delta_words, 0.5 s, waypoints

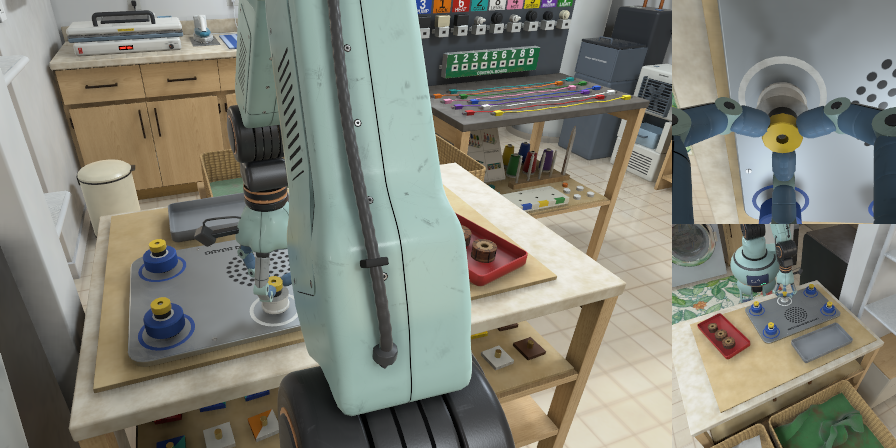R -97 462 597, 0 100 0, 14 0 99, 22, tips 0 -20 131, 16 9 131, -17 10 131. Base. Camera 524, 0 50 86, 100 0 0

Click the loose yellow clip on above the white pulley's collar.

R down 16 close 15t500523482i471483471m530483469 B500500500
